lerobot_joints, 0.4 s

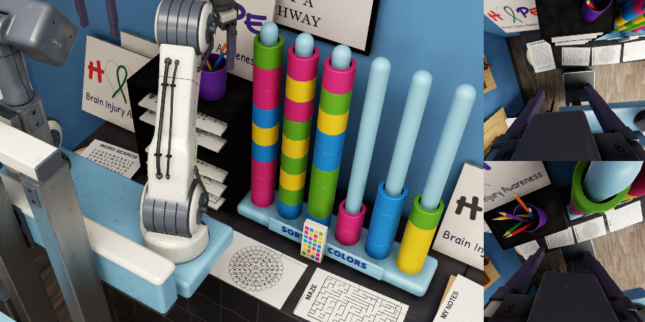R joints -20 22 79 2 77 44, 708 -17 600, 2 5 -100, -42 -91 -6, 80. L joints 7 -7 101 0 86 -7, 568 220 674, 0 0 -100, 0 -100 0, 80. Torso joints 916. Camera -297 -682 1427, 61 37 -70, 52 -86 0
{"right_j1.pos": -20.2, "right_j2.pos": 22.3, "right_j3.pos": 78.8, "right_j4.pos": 2.3, "right_j5.pos": 76.7, "right_j6.pos": 44.3, "right_grip.pos": 100, "left_j1.pos": 7.0, "left_j2.pos": -6.7, "left_j3.pos": 101.0, "left_j4.pos": 0.0, "left_j5.pos": 85.7, "left_j6.pos": -7.0, "left_grip.pos": 100, "t1.pos": 915.8}

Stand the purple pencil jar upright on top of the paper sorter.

{"done": true}
